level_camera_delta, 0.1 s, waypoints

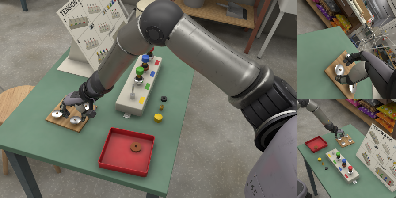R -180 686 588, -1 100 0, -97 -1 25, 42, tips 13 12 105, 20 66 105, 5 66 106, -8 34 55. Base. Camera 724, 7 70 71, 100 -10 0

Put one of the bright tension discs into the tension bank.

R501511499500500500499t500500500i500500500m500499500r500500500 B500500500
